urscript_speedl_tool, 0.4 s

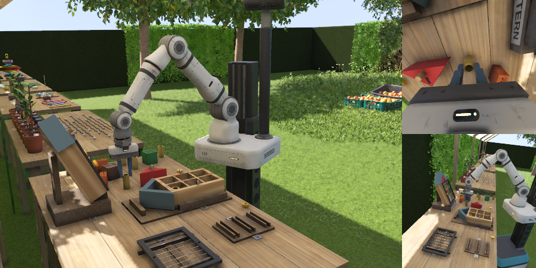R -319 528 1436, 1 100 1, -92 1 -40, 26. Base. Camera 594, -1 25 97, 100 2 0

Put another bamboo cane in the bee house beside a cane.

speedl(in_tool([0.002, 0.000, -0.022, 0.00, 0.00, 0.00]), a=5)
rq_move(255)
set_base([0.000, 0.000, 0.000])
